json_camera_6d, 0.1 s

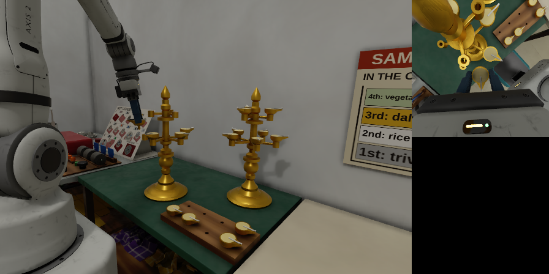R -220 -60 722, 17 96 23, 20 19 -96, 39. Camera 369, 3 -98 -20
{"arm": {"position": [-0.220, -0.060, 0.722], "rotation": [0.964, -0.213, 0.160, 0.201, 0.189, -0.961], "gripper": 0.039}}

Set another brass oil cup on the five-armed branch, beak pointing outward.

{"arm": {"position": [-0.219, -0.056, 0.764], "rotation": [0.985, -0.166, -0.040, -0.007, 0.192, -0.981], "gripper": 0.027}}
